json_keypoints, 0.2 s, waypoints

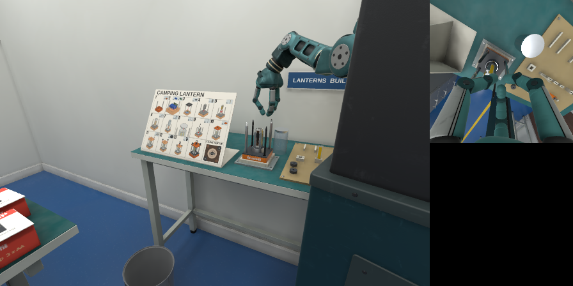R 308 463 189, 0 0 -100, 30 -95 0, 14, tips 0 -16 152, 13 7 152, -13 7 152. Base. Camera -408 41 370, 66 66 -35, 70 -72 -2
{"arm": {"points": [307.8, 462.8, 309.0, 303.3, 478.9, 189.0, 313.3, 446.7, 189.0], "thumb": [0.0, -15.8, 152.0], "index": [12.8, 7.4, 151.7], "middle": [-12.9, 7.4, 151.7]}, "base": [0.0, 0.0, 0.000]}

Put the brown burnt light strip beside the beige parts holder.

{"arm": {"points": [272.8, 470.6, 299.0, 267.3, 482.6, 178.9, 278.8, 458.0, 179.0], "thumb": [0.0, -11.9, 151.1], "index": [8.8, 5.0, 150.4], "middle": [-8.9, 5.5, 150.3]}}
